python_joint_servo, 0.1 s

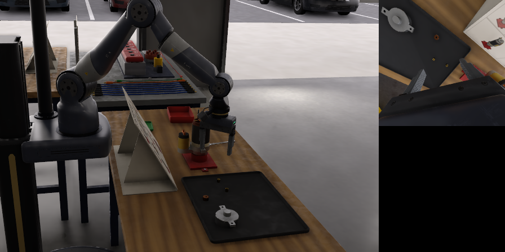R joints 29 48 76 0 56 -80, 504 -249 171, -1 1 -100, -77 64 1, 88. Torso joints 587. Base. Camera 40 -1538 783, 26 90 -36, 97 -26 4
arm.servo_j([0.514, 0.836, 1.332, 0.006, 0.985, -1.395])
arm.gripper.move(0.088)
torso.move(0.587)
base.move(0.000, 0.000, 0.000)

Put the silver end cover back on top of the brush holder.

arm.servo_j([0.594, 0.923, 1.251, 0.000, 0.974, -1.471])
